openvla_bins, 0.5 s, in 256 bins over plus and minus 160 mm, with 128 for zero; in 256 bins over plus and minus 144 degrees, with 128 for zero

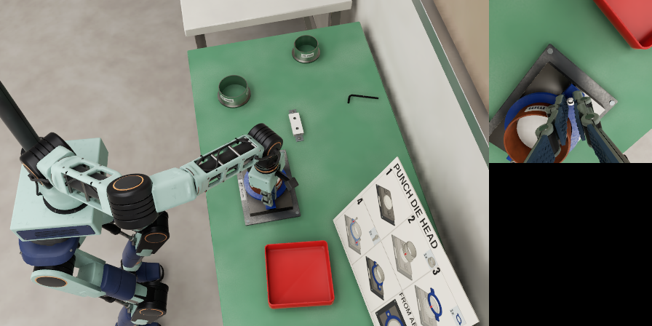R 71 95 1560, 9 52 85, -44 79 -44, 11. Base. Camera 1446, -8 -53 -85

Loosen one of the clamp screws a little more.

128 128 130 128 128 129 47 128 128 128
